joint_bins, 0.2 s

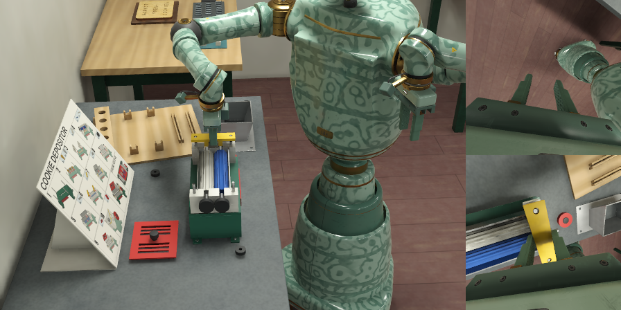R joints 97 31 -91 96 -131 126 66, 463 -163 170, -16 -16 -97, -69 -69 23, 32. L joints 169 78 -134 130 164 -129 65, 312 348 327, -1 1 -100, -52 -85 0, 42. Torso joints 325. Base. Camera 1516 937 1125, -60 -58 -56, -69 73 -2

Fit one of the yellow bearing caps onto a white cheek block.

127 128 128 127 128 127 128 46 128 128 128 128 128 128 128 98 128 128 128 128
